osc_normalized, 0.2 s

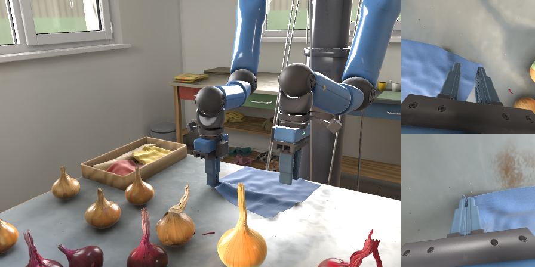R 537 -87 28, 0 1 -100, -100 7 0, 2. L 549 142 96, 8 1 -100, 100 1 8, 29. Base. Camera 1262 435 452, -75 -58 -31, -60 80 -3

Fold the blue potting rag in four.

[0.060, -0.071, -0.003, 0.002, 0.003, 0.068, 0.94, 0.000, -0.073, -0.014, 0.000, 0.007, 0.000, 0.35, 0.000, 0.000, 0.000]
